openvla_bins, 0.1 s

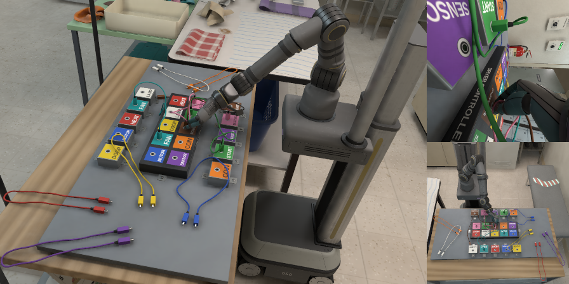R -78 -58 1190, -69 36 63, -45 47 -76, 0, tips 7 42 103, 12 61 105, 5 39 53. Base. Camera 780, 9 -77 -63

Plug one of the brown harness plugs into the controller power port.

128 127 127 128 128 128 2 127 120 132 127 133 130 128 128 129 128 128 128
